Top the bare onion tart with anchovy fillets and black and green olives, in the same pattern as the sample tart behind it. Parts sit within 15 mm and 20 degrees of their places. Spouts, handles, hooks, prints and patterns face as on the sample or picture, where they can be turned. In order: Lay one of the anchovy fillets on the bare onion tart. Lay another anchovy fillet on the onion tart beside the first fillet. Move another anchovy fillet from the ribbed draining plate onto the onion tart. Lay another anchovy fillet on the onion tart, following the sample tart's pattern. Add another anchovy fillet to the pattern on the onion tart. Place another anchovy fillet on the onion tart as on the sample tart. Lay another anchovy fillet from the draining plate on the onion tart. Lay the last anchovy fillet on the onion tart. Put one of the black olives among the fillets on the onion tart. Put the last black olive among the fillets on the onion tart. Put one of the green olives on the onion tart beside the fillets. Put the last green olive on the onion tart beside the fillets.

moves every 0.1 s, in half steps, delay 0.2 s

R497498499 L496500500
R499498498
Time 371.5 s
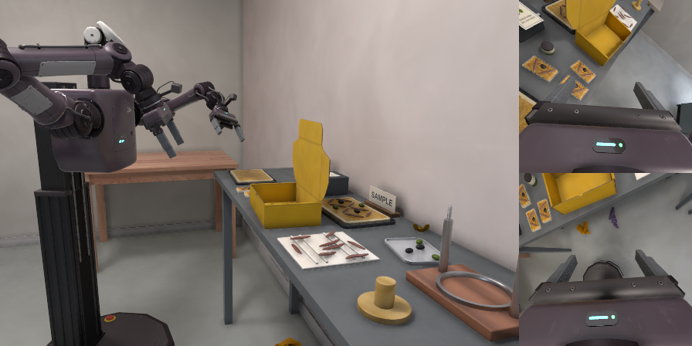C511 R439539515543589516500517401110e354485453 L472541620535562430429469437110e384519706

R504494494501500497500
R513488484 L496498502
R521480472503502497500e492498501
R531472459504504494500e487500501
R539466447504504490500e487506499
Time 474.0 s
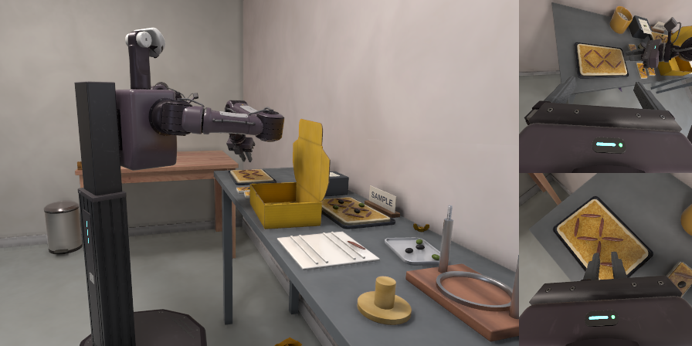C511 R487573663526577559591500460021e506525561 L436541699575562478497470405110e315519698

B483463529
B489475521
B495488510
hold
hold
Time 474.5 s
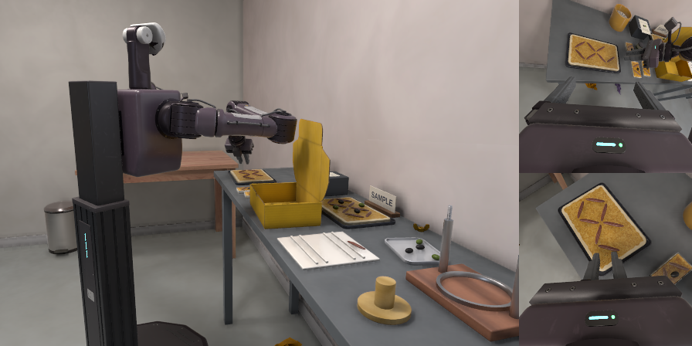C511 R484573653519577561595500470021e515526553 L430541682577562487508470405110e309519665

hold
hold
hold
hold
hold
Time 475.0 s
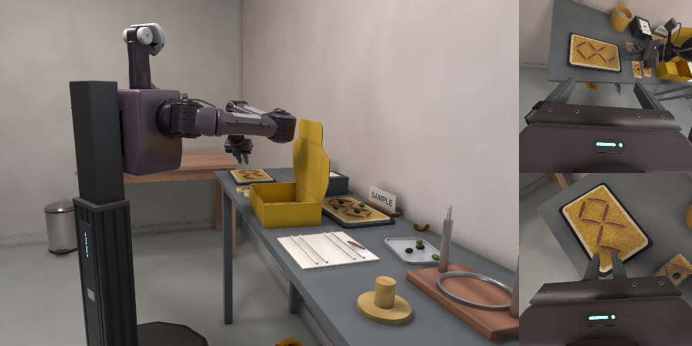C511 R483573654519577561595500470021e516525553 L429541683577562486508469405110e308519664

hold
hold
R504496483499500503500
R508492466498498505500
R515488446497496508500
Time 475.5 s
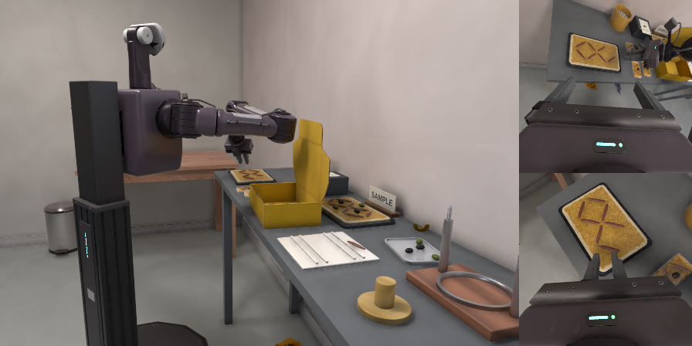C511 R483573653519577561595500470021e516525553 L430541683577562486508469405110e308519664

R518484428494496511500e514480425
R522480411493496516500e509470401
R525476399494494518500e500478379
R523474393494494518500
R520476392495494519500
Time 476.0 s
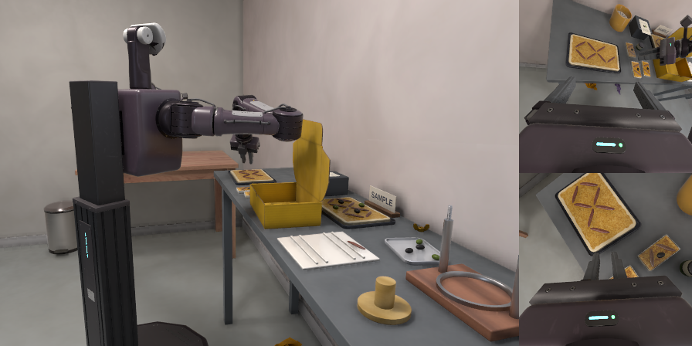C511 R488569635508581558596509473021e518522535 L430541683577562486508469405110e308519664

R518478391498494520500
R516478392499496520500
R515480390499496518500
R515482390497496519500
R513488391496498517500
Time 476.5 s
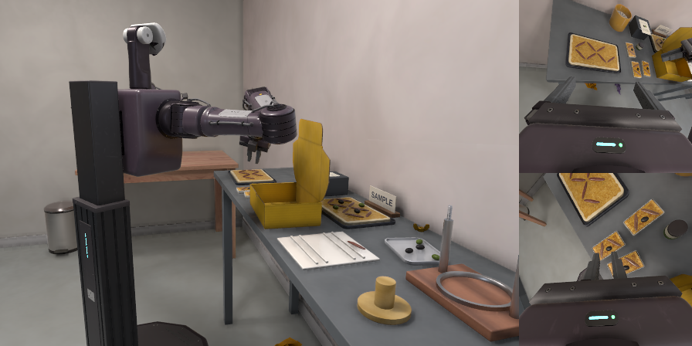C511 R494563605491582556594525477021e509519497 L430541683577562486508469405110e308519664

R513492391496498517500
R514496388495500515500
R514498388495502513500
R514502388496506512500
R515506390496508512500e414468464
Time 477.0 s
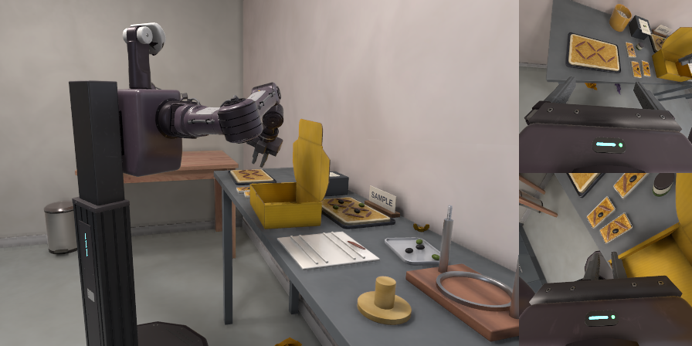C511 R498561575478582553589538477021e485515471 L430541683577562486508469405110e309519664

R515508390496510512500e417448476
R518508391496512510500e424436488
R520508390495516509500e433444495
R522508391495520509500
R528508393497524508500
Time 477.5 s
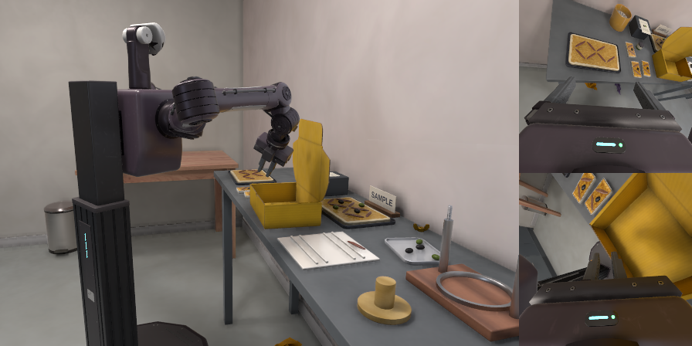C511 R502563544475581553582547467021e460504462 L429541683577562486508469405110e309519664

R533510396498528505500
R539510402495532504500
R545510410494536502500
R550510421494538500500e493504499
R552510431491538499500e498512496
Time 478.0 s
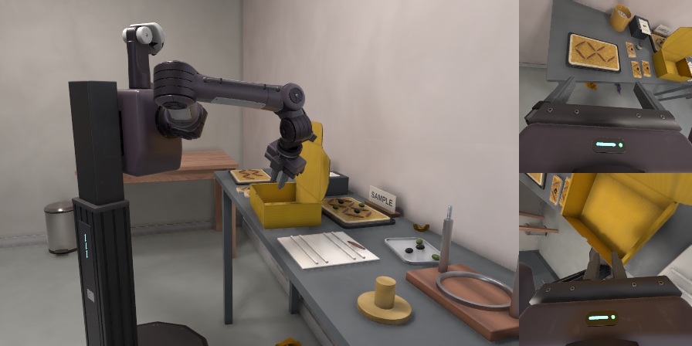C511 R512565516485581556567550446021e449495462 L429541683577562486508469405110e309519664

R550510443491536499500
R547512451491536499500
R542510459490538497500
R538510465490538497500
R535510468488536498500
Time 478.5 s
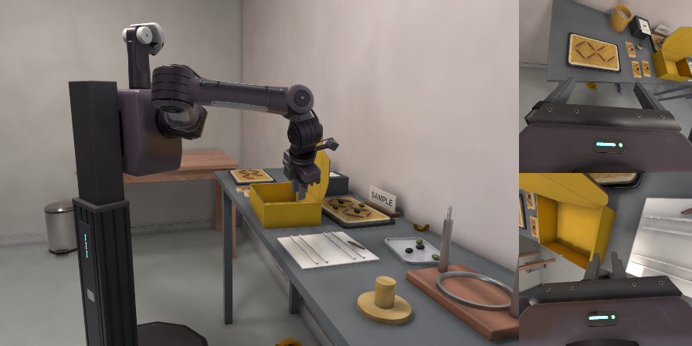C511 R526569499504585552543545422021e448497462 L430541683577562486508469405110e309519664

R534510473488536498500
R533508476488536498500
R531508476489536500500
R530510479488536503500e509512496
R527510480488536503500e514512498
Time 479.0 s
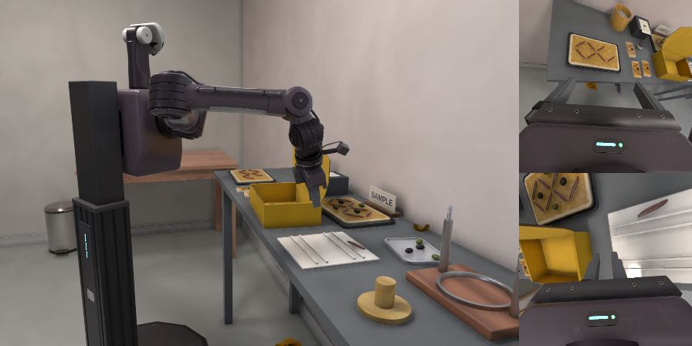C511 R536572491521590538513536408021e446501461 L430541683577562486508469405110e309519664

R527510480488536503500
R527510482488536503500
R525510483488536503500
R525510483489536505500
R525510483490536506500
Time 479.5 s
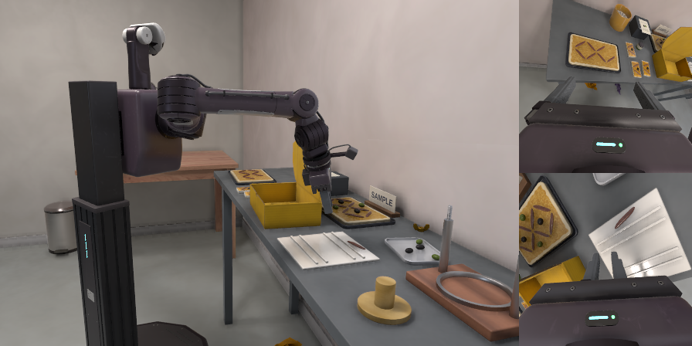C511 R545575486529594519479525406021e451502461 L430541683577562486508469405110e309520664

R525510483490536506500
R524510484490536506500e547484515
R524510486492536508500e551482518
R524512486492536508500e556476525
R524514484491536510500e558474530
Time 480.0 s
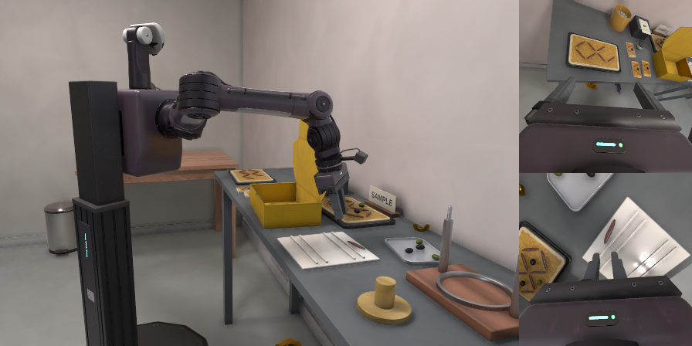C511 R552578481526597500446514417021e462500463 L430541683577562486508469405110e309520664

R524514484493536509500e561480533
R523514486495534509500e559486534
R519516488495530509500e552492533
R513516490496522506500e544500527
R508514492497514503500e528506516
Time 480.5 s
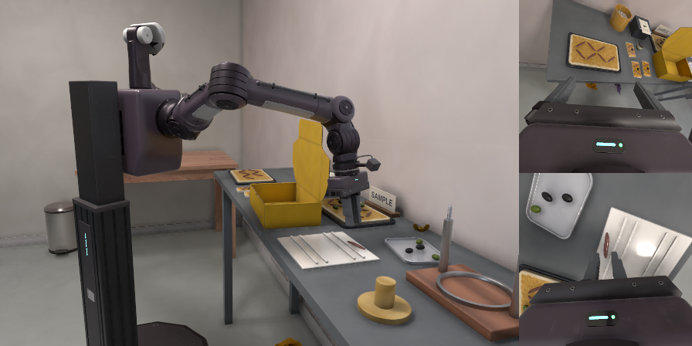C511 R559582477514598487420503440021e478495471 L430541683577562486508470405110e309519664

R503512497498508501500
R499508498
hold
R497500499500500500500
hold
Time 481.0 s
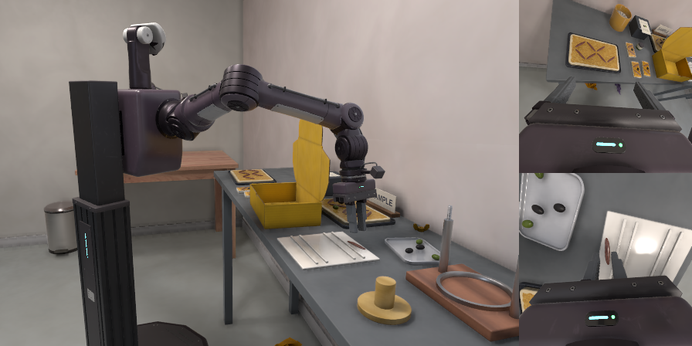C511 R561586476510598484414500448021e485496475 L430541683577562486508470405110e309519664

R498498501
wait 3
R496498500
R494496502
hold
hold
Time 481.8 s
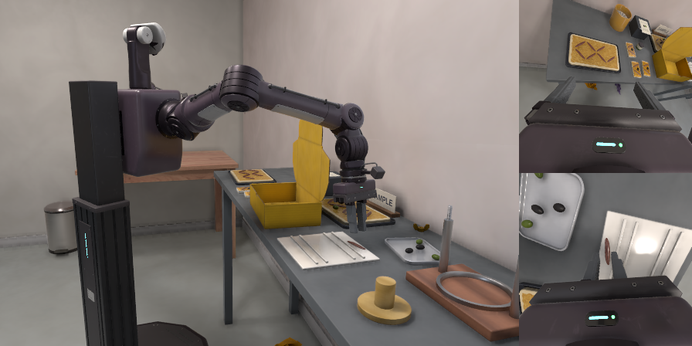C511 R561587476510598484414500448021e485496475 L430541683577562486508469405110e309519664

hold
R501514491
R503530486
R502534488500502500500
R500530494
